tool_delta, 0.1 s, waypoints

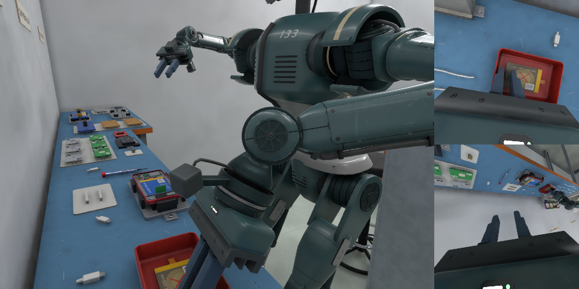R -173 32 943, -32 58 -75, 92 -1 -40, 32. L -37 264 276, -46 87 -19, -39 -1 92, 13. Base. Camera 290, -1 28 96, 100 2 0

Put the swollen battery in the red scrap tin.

R500500500500500500500 L505500491500500500500 B500500500
